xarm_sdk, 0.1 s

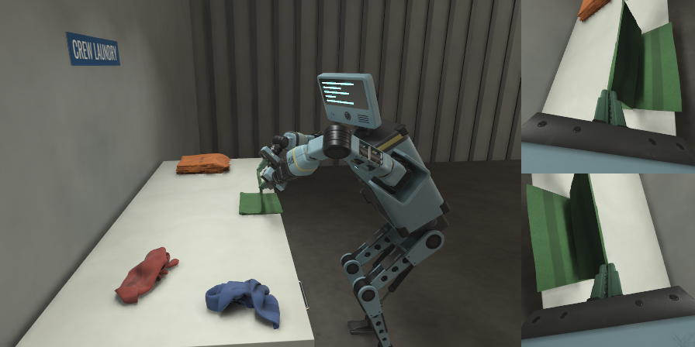R 594 -272 948, 61 51 -61, 70 1 71, 3. L 596 -2 944, 53 -65 -55, -71 1 -70, 3. Base. Camera 679 1553 1489, -5 -95 -29, -100 6 -2
right.set_servo_cartesian([594.1, -272.5, 948.2, 130.6, -20.9, 113.1])
right.set_gripper_position(20)
left.set_servo_cartesian([595.8, -2.1, 944.3, -128.1, -27.3, -121.2])
left.set_gripper_position(20)
base.move(0.0, 0.0, 0.0)

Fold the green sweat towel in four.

right.set_servo_cartesian([612.0, -272.8, 968.5, 132.6, -21.7, 112.4])
right.set_gripper_position(0)
left.set_servo_cartesian([612.5, -1.8, 964.6, -130.4, -28.1, -119.6])
left.set_gripper_position(0)
